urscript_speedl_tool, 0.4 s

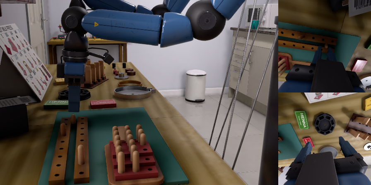R -220 151 1109, 0 100 0, -18 0 98, 94. L -176 246 780, -8 100 -2, -16 0 99, 22. Base. Camera 316, 0 26 97, 100 0 0

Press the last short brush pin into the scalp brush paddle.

speedl(in_tool([0.000, 0.000, 0.000, 0.00, 0.00, 0.00]), a=5) # right
rq_move(0) # right
speedl(in_tool([0.010, 0.014, 0.008, 0.00, 0.00, 0.00]), a=5) # left
rq_move(195) # left
set_base([0.000, 0.000, 0.000])
